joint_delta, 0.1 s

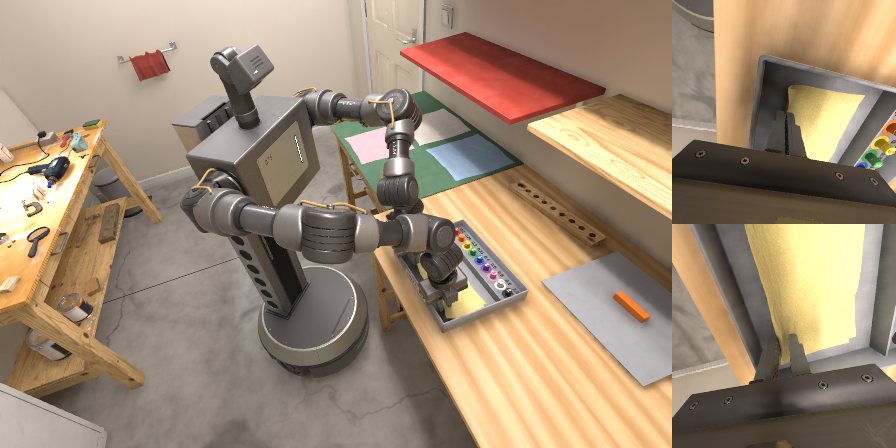R joints 101 9 -126 68 -55 20 20, 649 -138 30, 8 7 -99, 72 69 10, 15. L joints 102 -10 -119 79 -66 13 133, 531 -17 30, 7 7 -100, 72 69 10, 2. Torso joints 663. Base. Camera 716 -653 860, -41 59 -70, 89 43 -16

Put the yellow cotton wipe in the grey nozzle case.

L500500500500500500500513 B500500500
